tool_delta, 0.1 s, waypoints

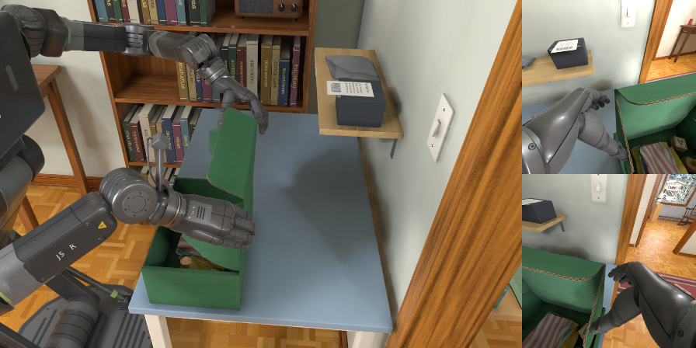R -66 570 567, 11 85 52, 99 -3 -16, 94, tips 15 -10 124, 21 100 125, 4 99 126, -13 100 122, -28 99 105. L -41 569 898, 2 85 -53, -100 3 0, 95, tips 15 10 124, 21 -99 126, 4 -99 125, -13 -99 122, -27 -96 106. Base. Camera 1623, 1 62 78, 100 -1 0

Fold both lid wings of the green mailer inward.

R499500500501499501497t501503501i500500500m500500500r500500500l500501500 L500500500500500499496t501497501i500500500m500500500r500500500l499496498 B501501500
